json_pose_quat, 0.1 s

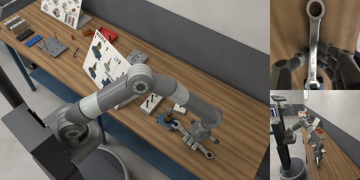R 494 -434 27, -6 8 -99, -100 7 6, 23, tips 0 -29 176, 30 16 179, 0 17 178, -30 16 179. Base. Camera -120 -546 1237, 43 39 -81, 68 -73 1
{"arm": {"position": [0.494, -0.434, 0.027], "rotation": [0.007, -0.680, 0.731, 0.050], "gripper": 0.023, "thumb": [0.000, -0.029, 0.176], "index": [0.030, 0.016, 0.179], "middle": [0.000, 0.017, 0.178], "ring": [-0.030, 0.016, 0.179]}, "base": [0.000, 0.000, 0.000]}

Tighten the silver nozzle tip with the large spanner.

{"arm": {"position": [0.495, -0.434, 0.026], "gripper": 0.004, "thumb": [0.000, -0.004, 0.167], "index": [0.030, 0.005, 0.174], "middle": [0.000, 0.003, 0.173], "ring": [-0.030, 0.005, 0.174]}}
